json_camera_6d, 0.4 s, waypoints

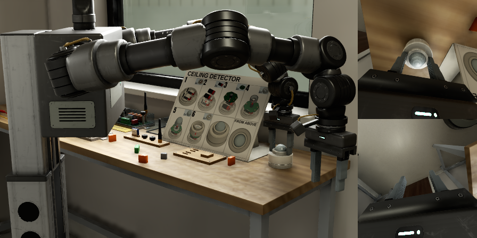R 339 141 1135, 1 97 23, -52 -19 83, 60. L 334 100 1633, 1 97 23, -73 -15 67, 53. Base. Camera 526, -1 -97 -23
{"right": {"position": [0.339, 0.141, 1.135], "rotation": [-0.853, 0.130, -0.505, -0.521, -0.187, 0.833], "gripper": 0.060}, "left": {"position": [0.334, 0.100, 1.633], "rotation": [-0.688, 0.172, -0.705, -0.725, -0.147, 0.673], "gripper": 0.053}, "base": [0.000, 0.000, 0.000]}

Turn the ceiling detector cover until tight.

{"right": {"position": [0.340, 0.142, 1.135], "rotation": [-0.853, 0.128, -0.506, -0.521, -0.188, 0.832], "gripper": 0.060}, "left": {"position": [0.334, 0.099, 1.634], "rotation": [-0.696, 0.169, -0.698, -0.718, -0.150, 0.680], "gripper": 0.068}, "base": [0.000, 0.000, 0.000]}
